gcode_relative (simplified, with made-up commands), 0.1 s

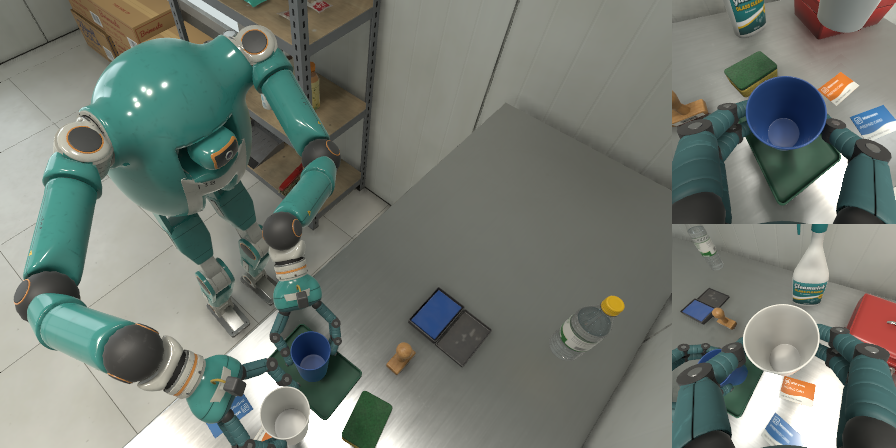R 728 -297 212, 69 39 -61, 49 -87 -1, 64, tips 0 -44 145, 12 38 147, -12 37 146. L 657 -172 91, 68 -39 -62, -50 -87 -1, 64, tips 0 43 145, 12 -39 146, -12 -37 146. Camera 889 -351 930, -39 41 -82, 72 69 0

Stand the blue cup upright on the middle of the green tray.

T1 G91 G1 X0.0 Y0.1 Z0.0 A0.0 B0.0 C0.0 S49.6
T2 G91 G1 X0.4 Y-0.8 Z-3.1 A0.0 B0.0 C0.0 S49.0
